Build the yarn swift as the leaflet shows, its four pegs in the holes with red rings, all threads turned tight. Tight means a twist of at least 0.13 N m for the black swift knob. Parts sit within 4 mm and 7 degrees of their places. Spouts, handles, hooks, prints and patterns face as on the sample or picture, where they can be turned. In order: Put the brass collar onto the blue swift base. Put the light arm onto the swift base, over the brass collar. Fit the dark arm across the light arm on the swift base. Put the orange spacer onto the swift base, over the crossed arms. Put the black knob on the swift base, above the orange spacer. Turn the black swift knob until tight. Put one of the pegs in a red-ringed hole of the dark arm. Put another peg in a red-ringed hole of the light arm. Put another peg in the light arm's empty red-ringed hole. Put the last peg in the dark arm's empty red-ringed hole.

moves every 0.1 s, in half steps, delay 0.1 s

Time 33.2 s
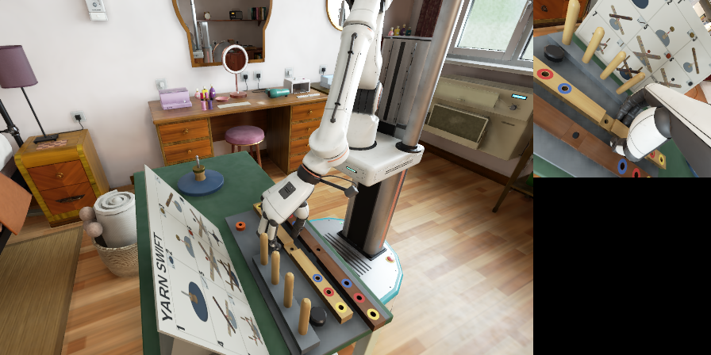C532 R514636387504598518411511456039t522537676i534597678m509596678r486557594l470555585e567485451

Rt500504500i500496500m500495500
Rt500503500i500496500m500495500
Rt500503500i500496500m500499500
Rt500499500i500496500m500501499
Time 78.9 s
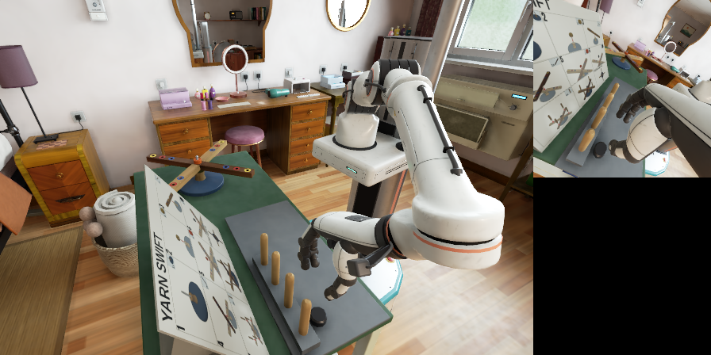C532 R529616335484599501463493593053t522529677i534603678m509603678r486557594l470555585e573536407

R497548482489512500500
R494532491494506500500
R492516497
R496504500496500501500
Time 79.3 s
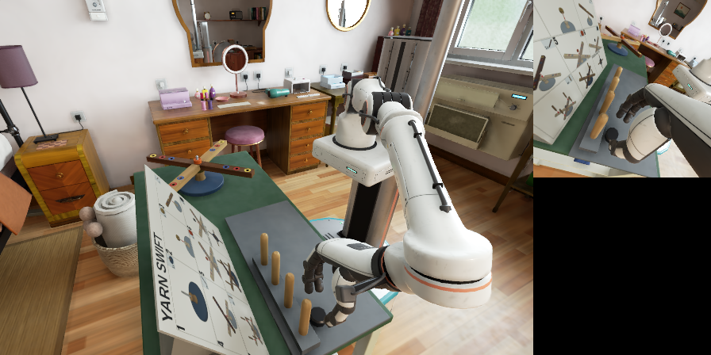C532 R530627331484599497473499596053t522529677i534603678m509603678r486557594l470555585e572551404

R496498501
hold
hold
hold
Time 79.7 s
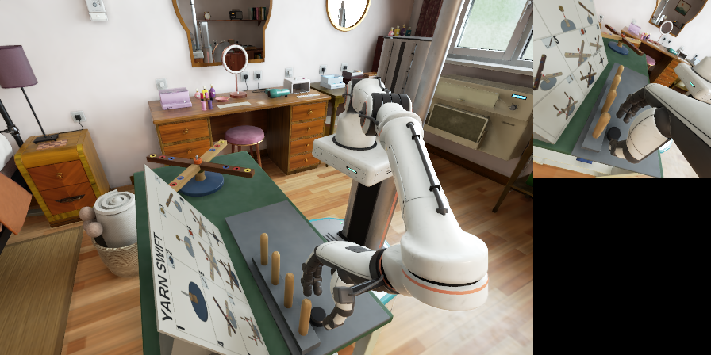C532 R529628330483598495473500596053t522529677i534603678m509603678r486557594l470555585e572551404

hold
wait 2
R499498507
hold
hold
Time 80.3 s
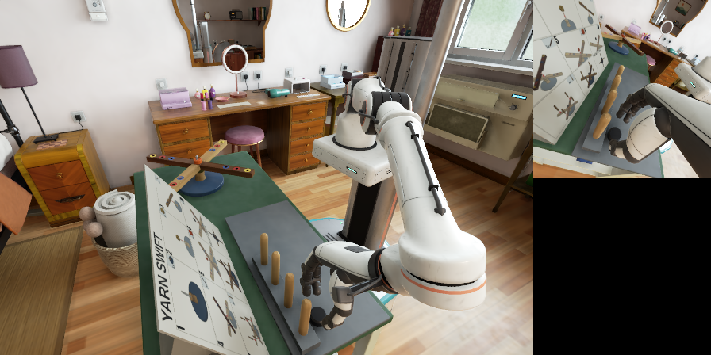C532 R528628330483598495473500596053t522529677i534603678m509603678r486557594l470555585e571550404

hold
R501510504
R500524504501500497500
R500530504
R499526503
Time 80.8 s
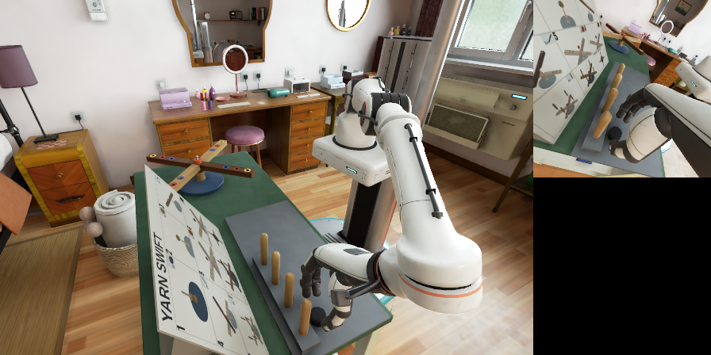C532 R529631331484599496473500596053t522529677i534603678m509603678r486557594l470555585e571552404

R501520502
R501518504
R501508504
hold
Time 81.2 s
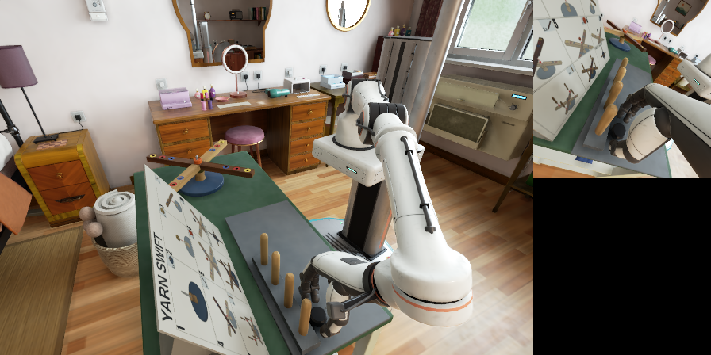C532 R528636331484599496473499596053t522529677i534603678m509603678r486557594l470555585e571556403

hold
Rt500504500i500498500m500498500
Rt500506500i500495500m500495500
hold
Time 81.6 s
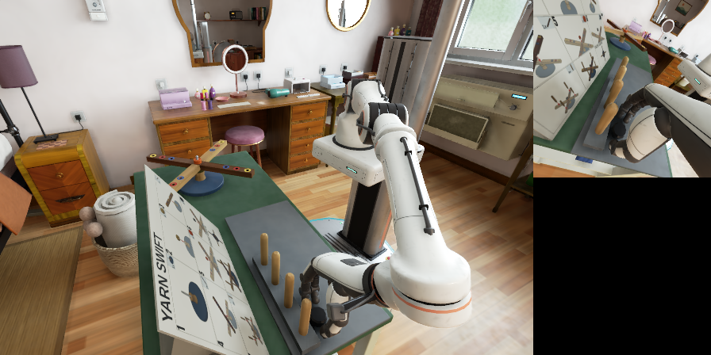C532 R528636331484599496473500596049t522532677i534602678m508602678r486557594l470555585e571556403

Rt500505500i500495500m500495500
Rt499505500i500495500m500495500
Rt499505500i500495500m500495500
Rt500505500i500495500m500495500
